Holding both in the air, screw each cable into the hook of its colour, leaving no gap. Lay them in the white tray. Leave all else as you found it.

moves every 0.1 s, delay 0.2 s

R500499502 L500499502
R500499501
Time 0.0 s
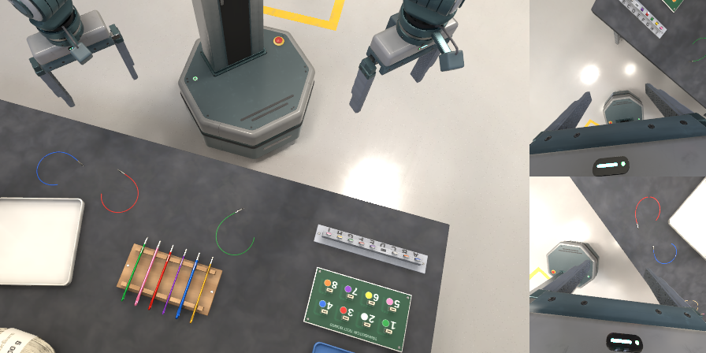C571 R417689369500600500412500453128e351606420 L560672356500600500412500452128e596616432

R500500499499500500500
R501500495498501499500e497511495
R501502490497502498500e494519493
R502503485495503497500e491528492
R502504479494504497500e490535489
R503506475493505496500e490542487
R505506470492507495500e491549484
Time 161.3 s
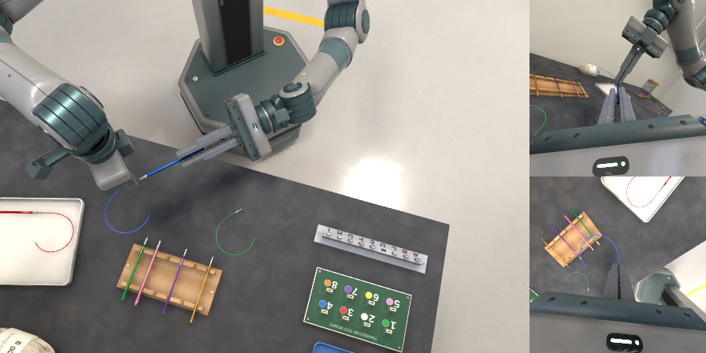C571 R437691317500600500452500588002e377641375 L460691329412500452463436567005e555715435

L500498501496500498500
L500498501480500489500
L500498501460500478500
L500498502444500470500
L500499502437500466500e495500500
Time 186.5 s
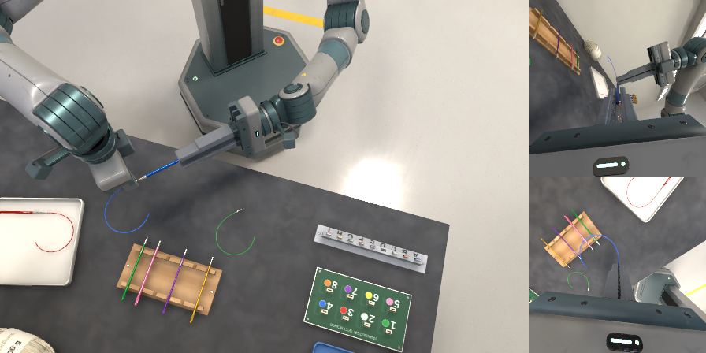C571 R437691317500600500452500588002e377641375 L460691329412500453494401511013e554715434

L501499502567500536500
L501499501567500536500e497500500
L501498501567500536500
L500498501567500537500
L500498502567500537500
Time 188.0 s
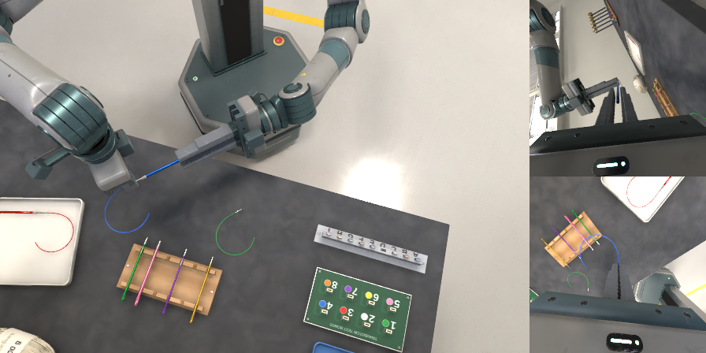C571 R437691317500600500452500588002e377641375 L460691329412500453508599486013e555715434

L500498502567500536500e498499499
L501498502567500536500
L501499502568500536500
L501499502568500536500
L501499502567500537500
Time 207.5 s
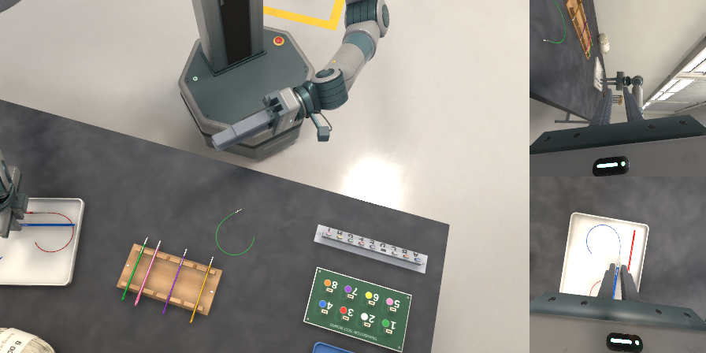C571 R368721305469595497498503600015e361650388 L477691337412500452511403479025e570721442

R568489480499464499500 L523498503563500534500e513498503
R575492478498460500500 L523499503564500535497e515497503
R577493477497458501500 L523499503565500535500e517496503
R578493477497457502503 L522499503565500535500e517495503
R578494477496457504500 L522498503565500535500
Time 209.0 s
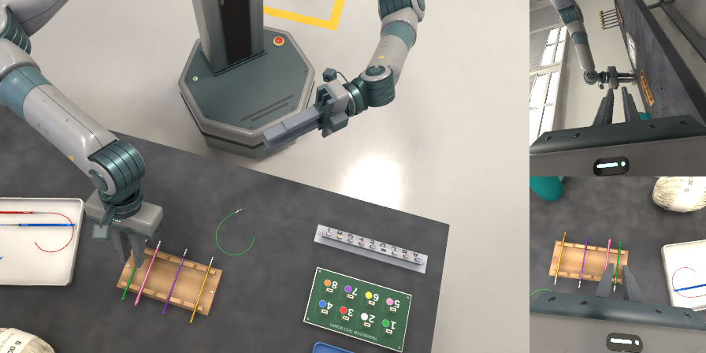C571 R435717284488591460404500529020e383649371 L503691339412500452500600501019e591715448

L512498502533500517500
L508498502521500511500
L504499502511500506500
L502499502505500503500
L501499502
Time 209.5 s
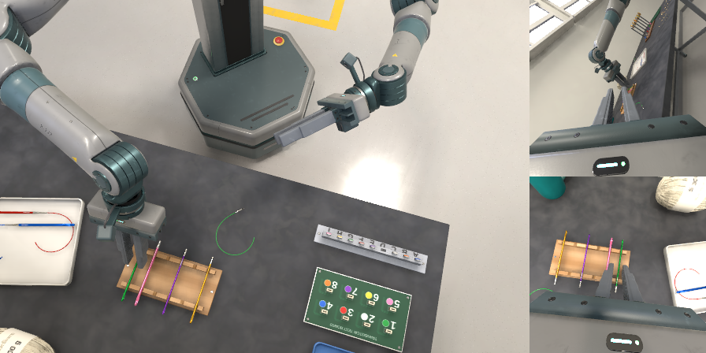C571 R435718283488591459404500528020e383648371 L509691340412500452470578555019e598711449

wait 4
R500499502
R499499502
hold
hold
hold
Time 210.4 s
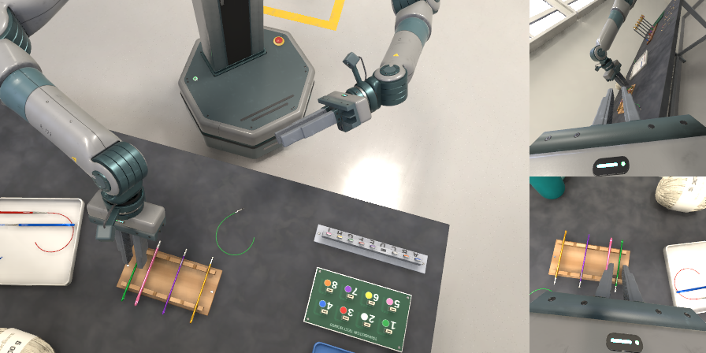C571 R435718283488591459404500528020e383648371 L510691340412500452468574559019e599711449

hold
R500501501500500500497
R499504501
R498509500
R498512500
R499513500
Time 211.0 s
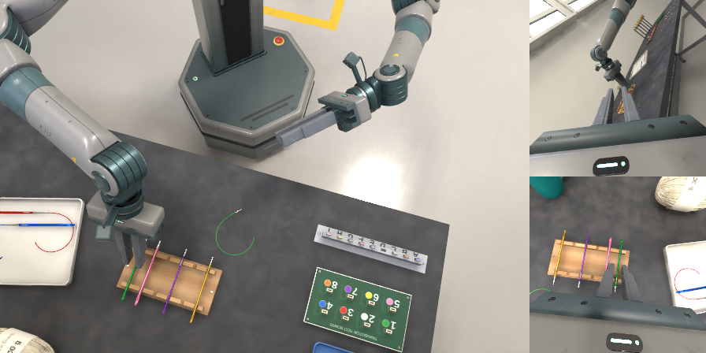C571 R435719283488591459404500528017e383648371 L510691340412500452468574559019e599711449

R500510501
R500506501
hold
hold
R500499502500500500483
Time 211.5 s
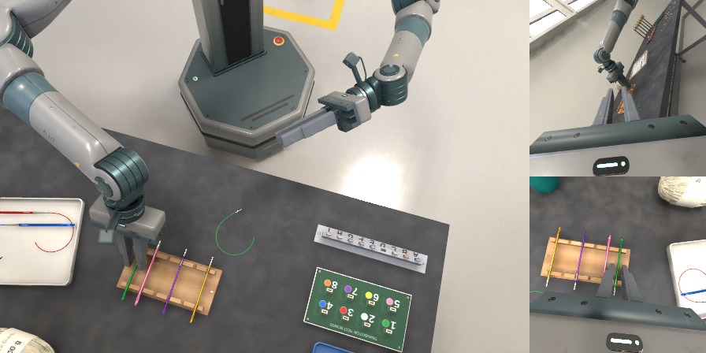C571 R434724283488591459404500528017e383650371 L510691340412500452468574559019e599711449

hold
R500499502
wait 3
R500495501 L494499498
R501491502501499500500 L487499495
R504484505502494501500 L479499491
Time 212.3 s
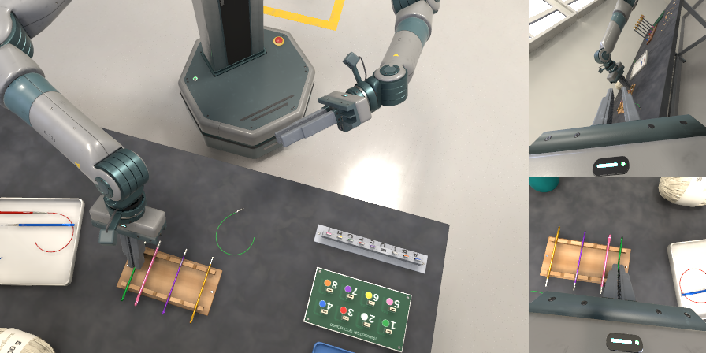C571 R434724283488591459404500528003e383650371 L510691340412500452468574559019e599711449

R509478509505487502500 L475498488
R517474516509476504500 L475498488500500500500
R525471523512464505500 L478498489
R532472529515453505500e508485496 L486498493
R536473534516444505500 L492499497
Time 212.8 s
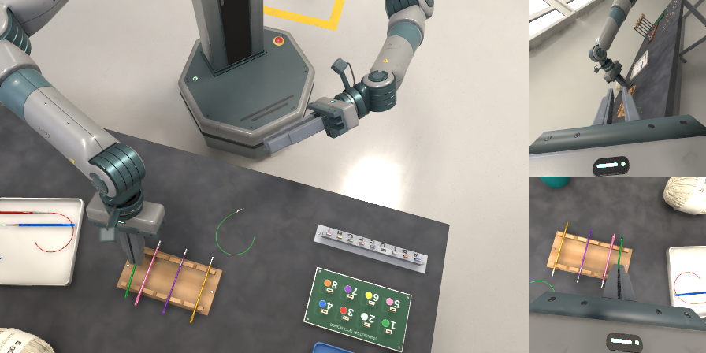C571 R436719285491592462401497516003e383648371 L502691336412500453468574559019e593710445

R539473537515438503500
R541473539514435500500
R542473539511434497500
R542474539509434494500e511495494
R541473539506434490500e512496493
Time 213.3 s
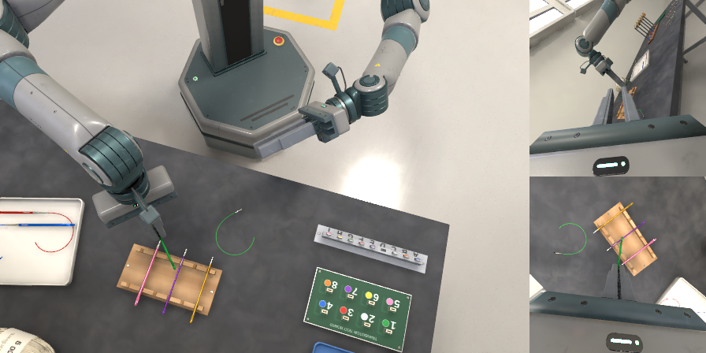C571 R450708297506598481417495445003e384644370 L498691334412500453468574559019e591710442

R541473539504434487500e511498494
R540473538501436485500e511502494
R539473536499440483500e514503492
R533476531498448483500e511505494
R527481526498458485500e510505495
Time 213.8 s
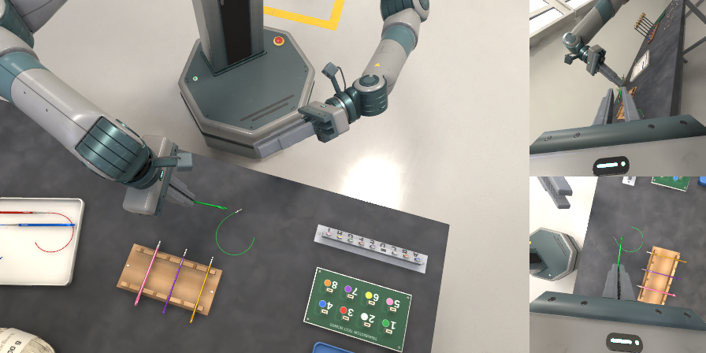C571 R466699312526597504491507401003e388642369 L498691334412500452468574559019e590709442

R518487519498471489500
R511491512498483493500
R506495507499491496500
hold
R501498502
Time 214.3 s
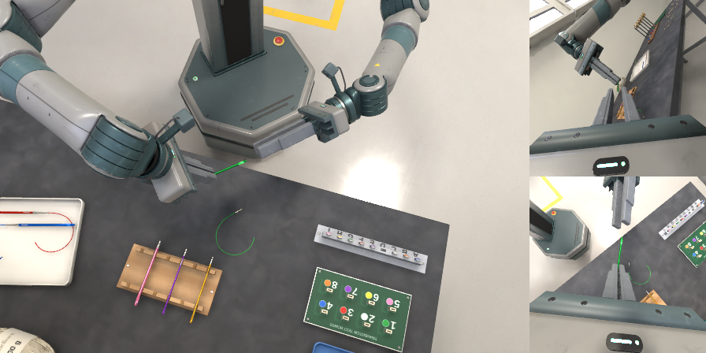C571 R476692321536591519545501410003e390644367 L498691334412500452468574559019e590709442

R500499501500500500500
hold
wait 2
L496498499
L490498496
R501498502 L481498491
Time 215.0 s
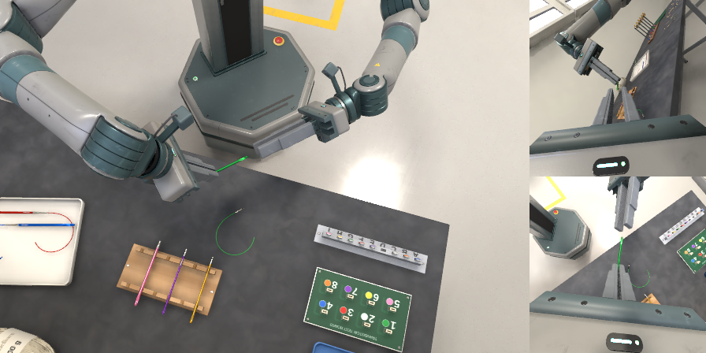C571 R476691322537591520547500412003e391644367 L498691334412500452468574559019e590709442

L472499486
L466499483
L464498482
L468498484
L474498488
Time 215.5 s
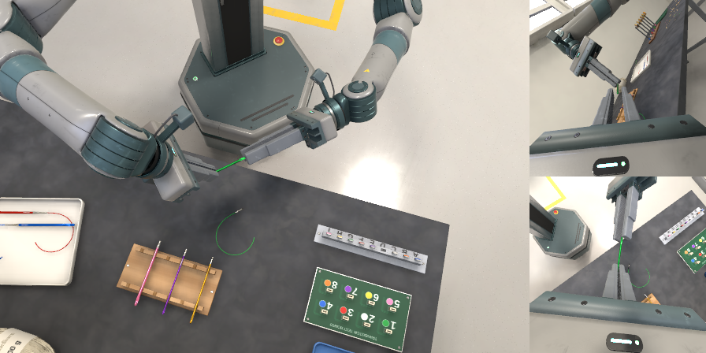C571 R476691322537591520547500412003e391644367 L491691329412500453468574559019e584708438

L484499493
hold
hold
L499499501500500500481
hold
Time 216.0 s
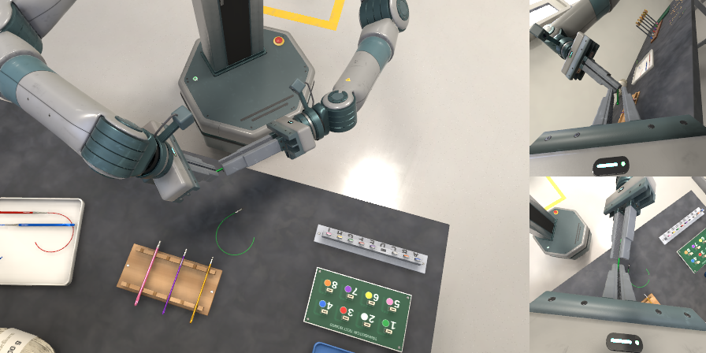C571 R476691322537591520547500412003e391644367 L481691324412500453468574559019e576706433

hold
L500498502
hold
hold
R500499501500500500525
hold
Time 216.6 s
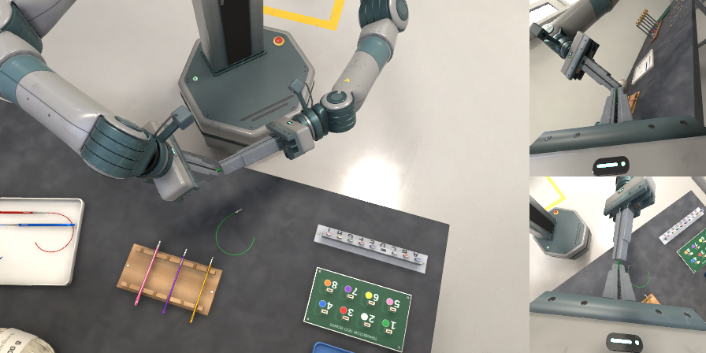C571 R476691322537591520547500412003e391644367 L481691324412500453468574559004e575706433

hold
hold
R498496501
R495493499
R493489496501504502500 L501499503
R493487493503511504500 L501499504
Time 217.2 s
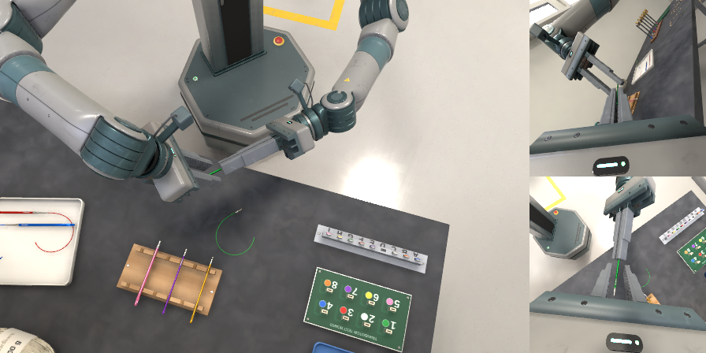C571 R476691322537590520547500412028e391644367 L481691324412500453468574559004e575705433

R497488491506521507500 L502499510
R503491491510533511500 L503499520
R508498492513545515500e518489493 L504498532
R513505493515554517500e521487492 L506499545e531513523
R514512495515561519500 L506499550
